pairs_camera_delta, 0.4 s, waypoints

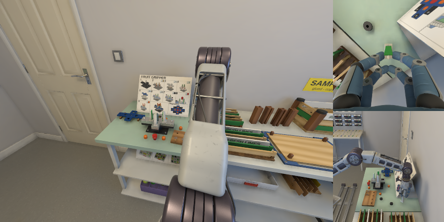R 256 -60 891, -1 86 51, -66 -39 65, 13, tips 18 -14 146, 18 15 146, -18 5 146, -18 -6 146. Base. Head -52 31. Camera 511, 0 -86 -51

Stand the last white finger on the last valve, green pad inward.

position x=-128 y=-12 z=-64 rotation rx=-0.2 ry=-14.0 rz=-8.0 grip=-12 thumb thumb_x=+0 thumb_y=+12 thumb_z=-5 index index_x=+0 index_y=-18 index_z=-7 middle middle_x=+0 middle_y=-19 middle_z=-10 ring ring_x=+0 ring_y=+19 ring_z=-10 | base forward=+0 left=+0 turn_left=+0.0
